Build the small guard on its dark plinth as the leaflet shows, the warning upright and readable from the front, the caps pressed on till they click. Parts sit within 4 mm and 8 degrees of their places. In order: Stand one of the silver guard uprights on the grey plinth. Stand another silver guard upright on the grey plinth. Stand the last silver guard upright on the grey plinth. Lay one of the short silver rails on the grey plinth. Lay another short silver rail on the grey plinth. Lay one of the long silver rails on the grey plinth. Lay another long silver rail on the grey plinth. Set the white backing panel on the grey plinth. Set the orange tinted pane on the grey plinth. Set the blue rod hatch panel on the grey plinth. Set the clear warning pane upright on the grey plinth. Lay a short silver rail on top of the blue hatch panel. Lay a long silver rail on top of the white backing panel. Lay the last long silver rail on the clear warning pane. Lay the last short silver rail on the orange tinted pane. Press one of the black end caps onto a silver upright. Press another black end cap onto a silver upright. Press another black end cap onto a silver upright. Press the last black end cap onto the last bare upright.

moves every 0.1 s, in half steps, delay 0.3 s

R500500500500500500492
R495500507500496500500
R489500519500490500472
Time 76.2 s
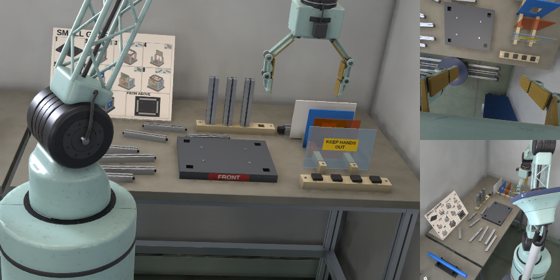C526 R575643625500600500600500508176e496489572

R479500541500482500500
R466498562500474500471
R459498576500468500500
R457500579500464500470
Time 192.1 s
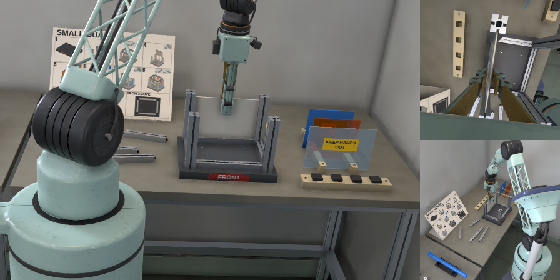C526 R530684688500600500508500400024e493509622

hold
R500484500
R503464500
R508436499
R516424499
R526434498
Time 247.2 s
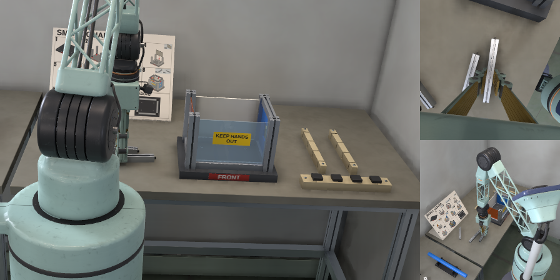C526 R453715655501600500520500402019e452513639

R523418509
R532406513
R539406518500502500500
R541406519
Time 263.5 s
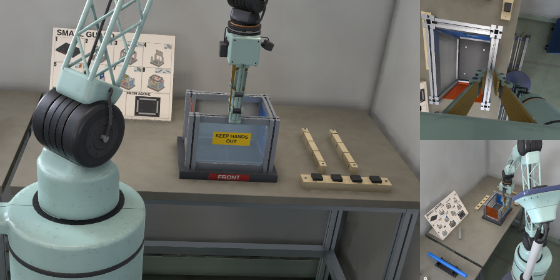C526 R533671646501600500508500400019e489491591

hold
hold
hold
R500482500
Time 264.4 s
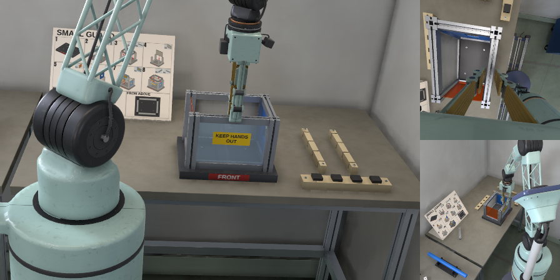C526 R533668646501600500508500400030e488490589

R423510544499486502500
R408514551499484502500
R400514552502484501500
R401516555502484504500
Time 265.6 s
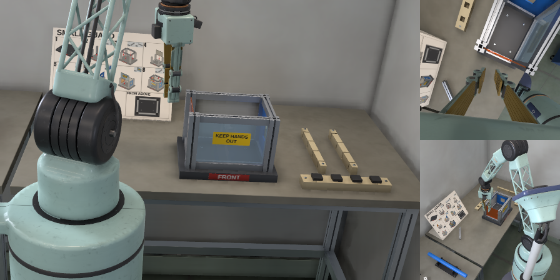C526 R484670672503600499537498407030e463491604

R407544550503486507500
R407544550502486504500
R407544550502484504500
R407544550502484504500
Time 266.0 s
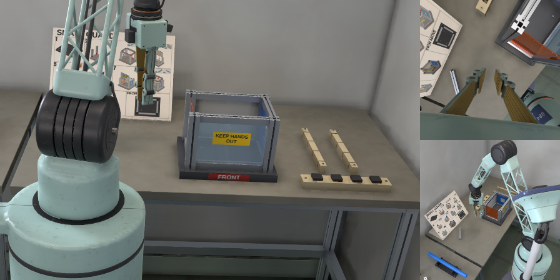C526 R464678683502600499548498412030e454497616

R408544551504484505500
R407544550504484505500
R412542546504486505500
R421540543504488505500
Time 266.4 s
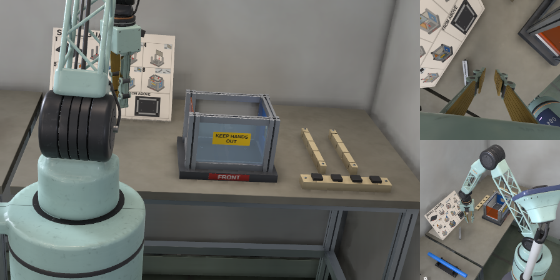C526 R444687693502600499557497418030e443505629

R444540531502490504500
R466538518502494504500
R484530509
R495518504
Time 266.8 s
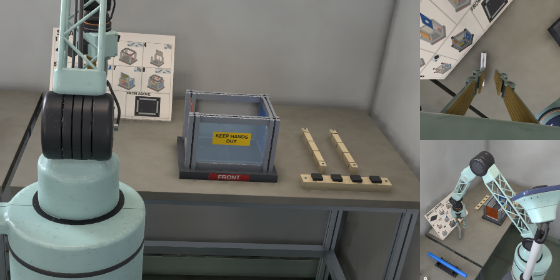C526 R425696703502600499566498425030e432513639

hold
R500504500
hold
hold
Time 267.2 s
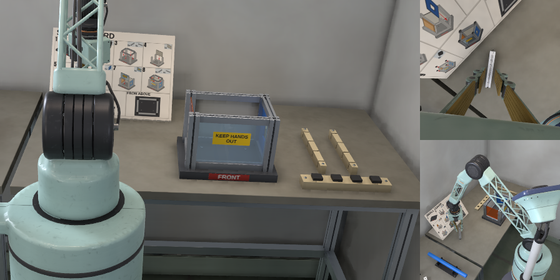C526 R420703706501600499568499426030e429518644

R501510498
R500520497
R500534497
R500540497
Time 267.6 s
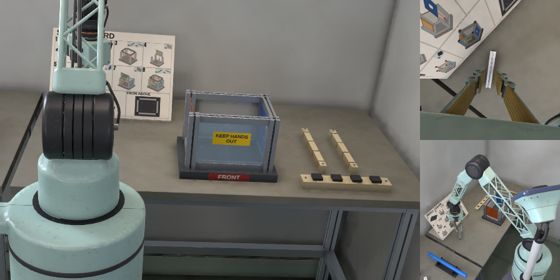C526 R420703706500600500568500426030e429518644

R501538498
R500530500
R500516500
R500510500
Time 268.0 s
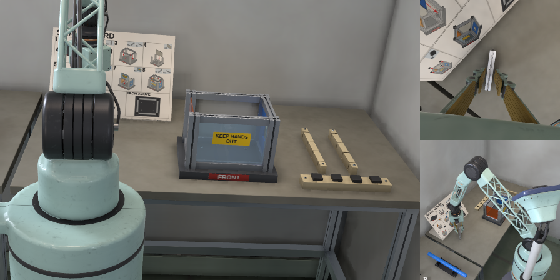C526 R420710705500600500568500426030e429522648

hold
R500502500
hold
R500500500500498500470
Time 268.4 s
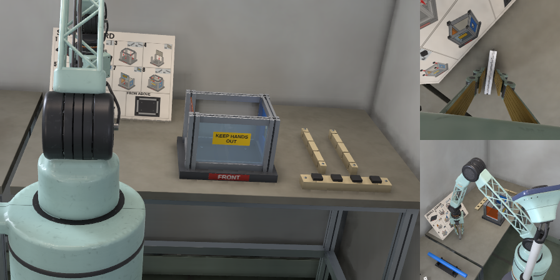C526 R421714705500600500568500426030e428525651

hold
hold
hold
hold
hold
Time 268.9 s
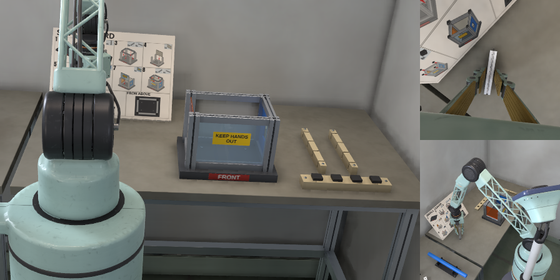C526 R421714705500600500568500427024e428525651

hold
hold
R501484498
R505468496
R521450488500494500500
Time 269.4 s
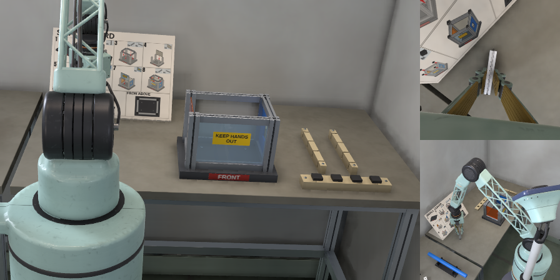C526 R421714705500600500568500427019e428525651

R540442481500488500500
R561436472500482500500
R573436466498478499500
R578440462498476499500
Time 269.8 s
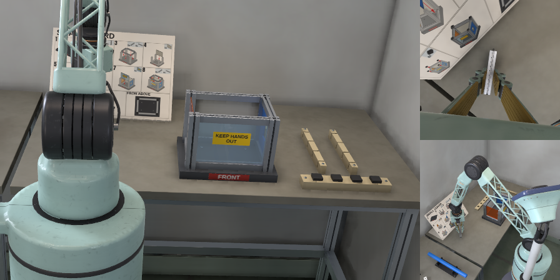C526 R423707703500600501571500429019e430521647

R579440460497474498500
R581442461497474498500
R581442461497476498500
R581442461498476496500
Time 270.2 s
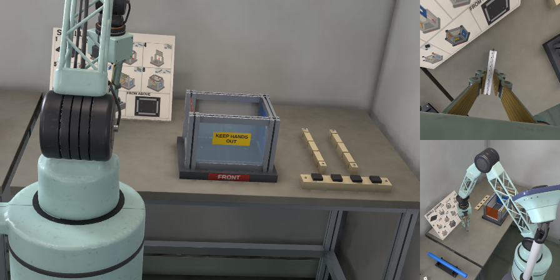C526 R439693696499600502582502442019e440509634

R579444460498474496500
R582446460498474496500
R584448461498474496500
R585450459498474496500
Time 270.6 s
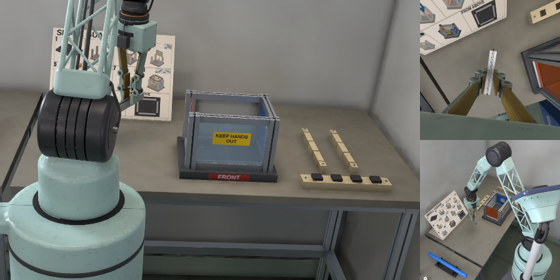C526 R457680687499600502591502459019e451500621

R586454458499474494500
R590458455499474494500
R590462458499474494500
R586468460498474496500
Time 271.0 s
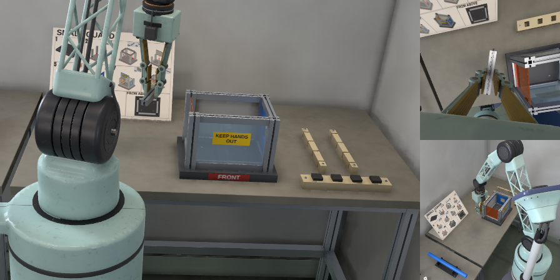C526 R475669679499600503598502478019e459492607

R581474461500474497500
R566480468501480496500
R549490476499486494500
R529506486498490496500
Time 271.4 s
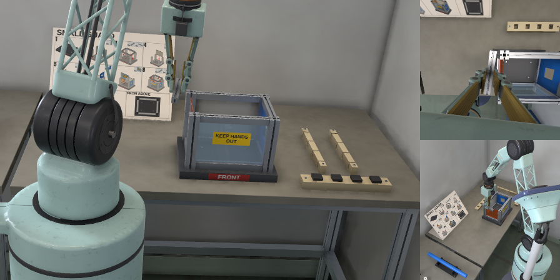C526 R493661670499600504600502498019e467488595

R517518493
R508520499
R503514500
R500508500
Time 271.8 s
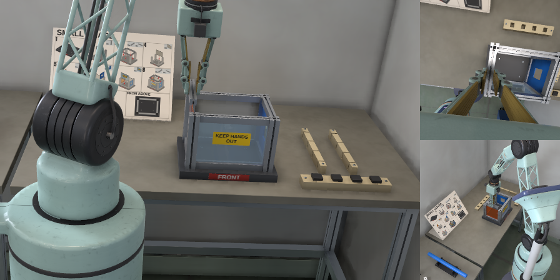C526 R503660665499600505600501508019e471487590

hold
hold
hold
hold
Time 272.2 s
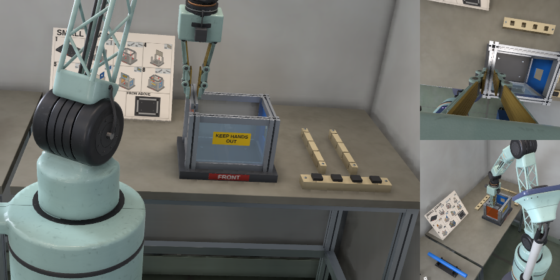C526 R503663665500600505600500508019e472488593

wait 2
R500502500
R500506500
R500510500
R500508500
R501506498
hold
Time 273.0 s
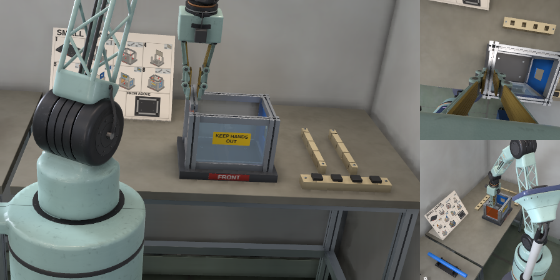C526 R503664665500600505600500508019e472488593

R501502498
R500502497498498499500
R500504500
R500506500496500499500
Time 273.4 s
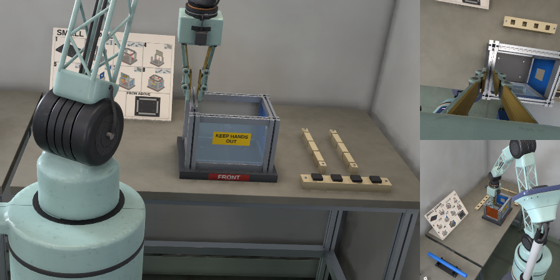C526 R503666665500600505600500508019e473489594

R500508503
R499510504496500499500
R499512502496500499500
R500516500
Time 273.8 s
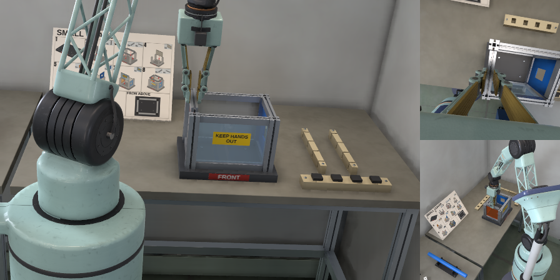C526 R503667664500600503600500509019e473489595

R500516500
R500514500
R500508500
hold
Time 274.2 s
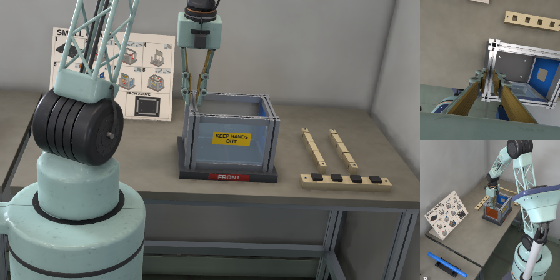C526 R503670665500600500600500508019e474491599

hold
R500504500500500500511
hold
hold
hold
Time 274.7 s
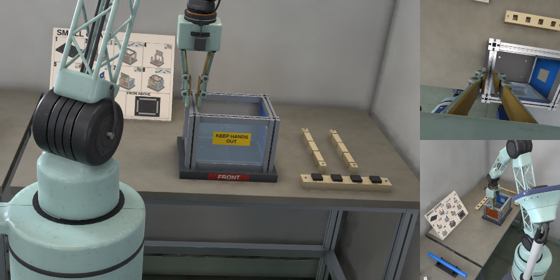C526 R504671665500600500600500508019e474491600

hold
hold
R501484498
R507468497500504500500
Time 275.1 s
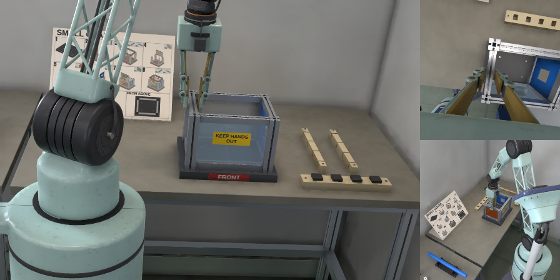C526 R504671665500600500600500508030e475492601

R523458494500512500500
R543462491500520500503
R562476485500528500500
R574490481499534502504
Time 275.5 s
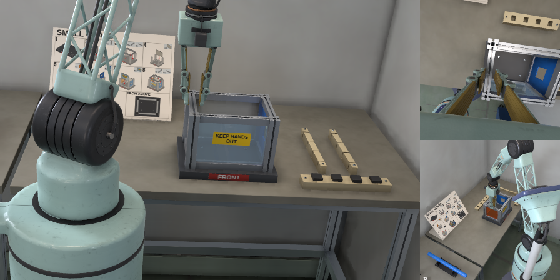C526 R505667664500600501600500506030e474490598

R581500481498536499500
R583500480498538499500
R578500479500538497500
R580500480498538496504
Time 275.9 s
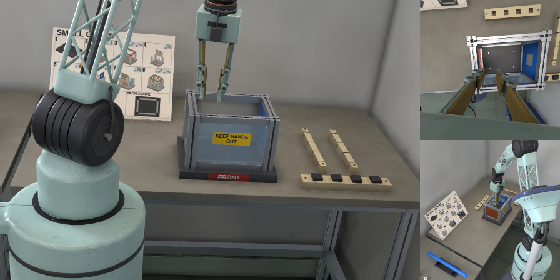C526 R519662661499600501599501484036e478489593

R580500480498536496500
R580502480498536496500
R581502479498536496500
R580500480498538496504
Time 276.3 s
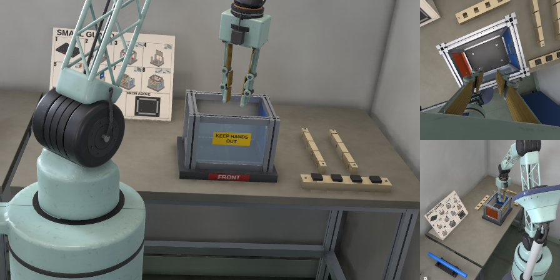C526 R536662657499600500590501457040e487491592

R580500480500538497500
R580502480500536497500
R581504481498536496500
R580506480498536496503
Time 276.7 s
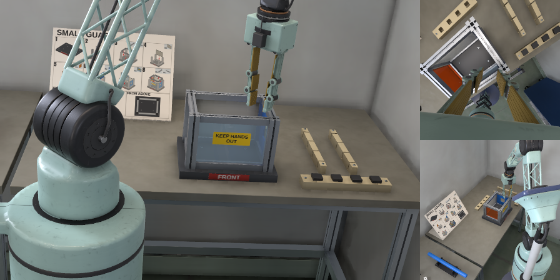C526 R551662653499600500577501436044e496494591

R578518479501536496500
R580530480501538496500
R579548482498538496500
R575566484498534496500
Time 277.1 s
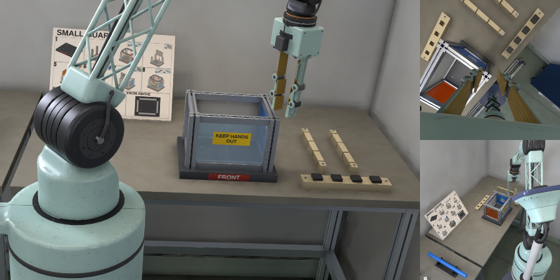C526 R571663648499600500553501415047e506497591

R569582485501530496500
R560588484501528496500
R554586486501526496500
R547580489501522496500
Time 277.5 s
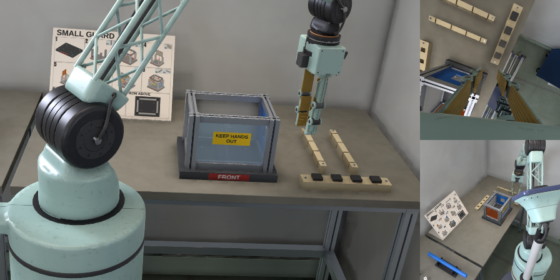C526 R587675645498600500529500404047e520505593

R532566493501514496500
R517552497501508496500
R506532499
R503516500
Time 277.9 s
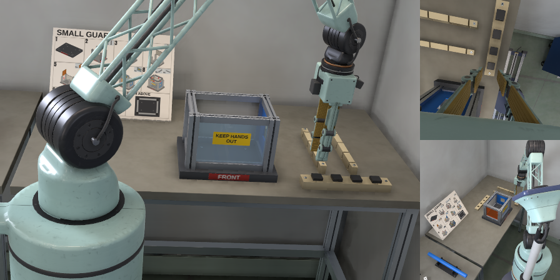C526 R598692642498600500511500401047e535517597

R500508500
hold
hold
hold
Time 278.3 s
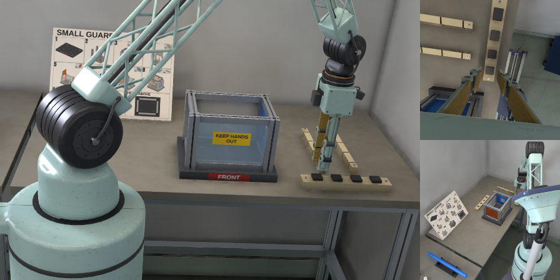C526 R600699641499600500508500400047e540522599

R497516500498500499497
R496532499
R497542500500500500500
R498538499
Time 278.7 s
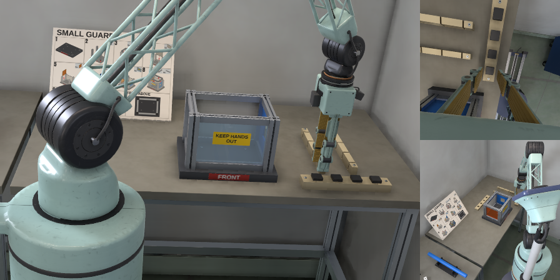C526 R600699641500600500509500400047e539522600

R500530500
R500518500
R500506500
hold
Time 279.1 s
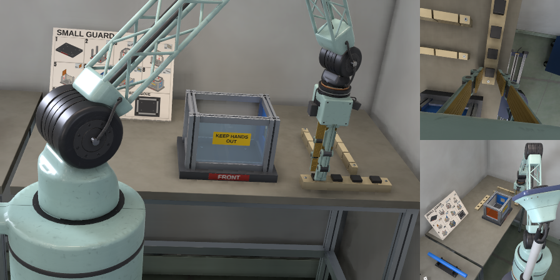C526 R599708641500600500509500400044e543526602

hold
R500500500500500500460
R500500500500500500460
R500500500500500500460
hold
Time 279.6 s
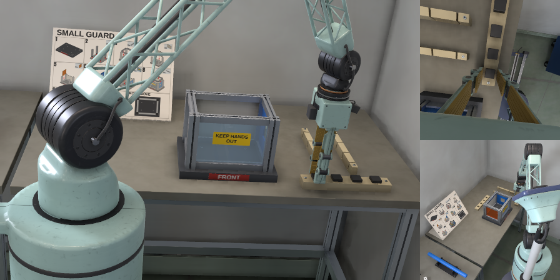C526 R599709641500600500509500400044e544528603

R500500500500500500465
hold
hold
hold
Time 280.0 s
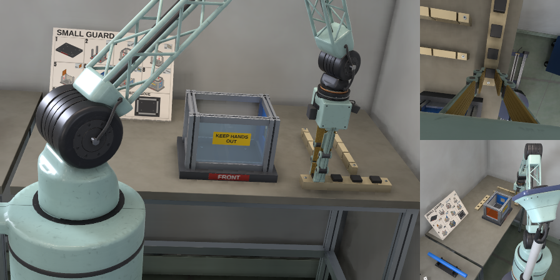C526 R599709641500600500509500400029e544528603

R500486500
R499468502
R490442503
R479424510
R463414518
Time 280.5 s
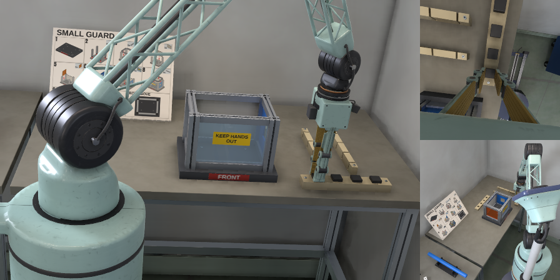C526 R599708641500600500509500400029e543527603

R453412526
R446412528
R444414527
R443414529
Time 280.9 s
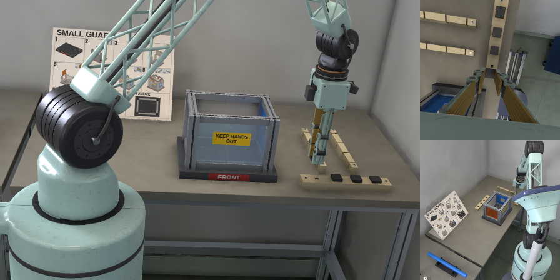C526 R595693643501600501508500400029e533517599

R445414530
R438424532
R430440537
R417462542
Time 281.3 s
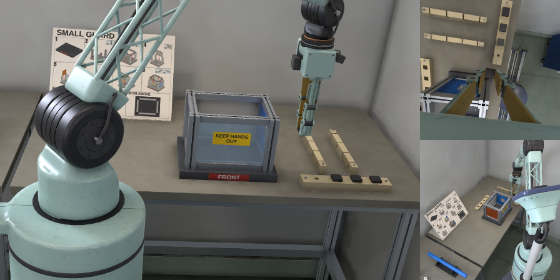C526 R583674649502600500508500400029e518505596

R409480546
R404492550
R404496550
R404496550
